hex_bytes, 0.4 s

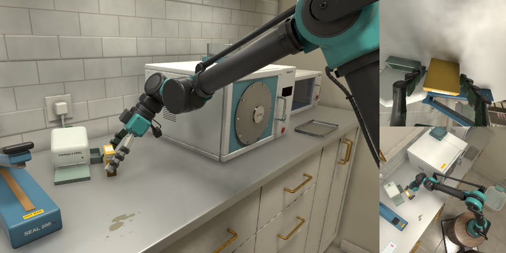R -228 339 724, -58 78 -24, 37 -1 -93, 87. Camera 1274, 1 31 95, 100 -2 0

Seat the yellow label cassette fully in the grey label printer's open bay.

7F48097C3805964802409
